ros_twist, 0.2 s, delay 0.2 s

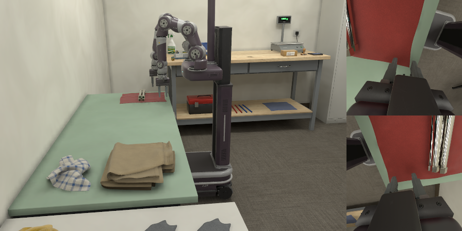R 348 -87 222, 1 1 -100, 100 3 1, 40. L 297 105 192, 0 0 -100, -100 -3 0, 38. Base. Camera 301 2228 759, -3 -95 -32, -100 4 -2

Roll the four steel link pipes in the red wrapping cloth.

right_twist: {linear: {x: -0.049, y: -0.035, z: -0.025}, angular: {x: 0.02, y: -0.02, z: -0.01}}
right_gripper: {position: 0.034}
left_twist: {linear: {x: 0.000, y: 0.012, z: -0.012}, angular: {x: 0.00, y: 0.00, z: 0.00}}
left_gripper: {position: 0.038}
cmd_vel: {linear: {x: 0.000, y: 0.000}, angular: {z: 0.00}}
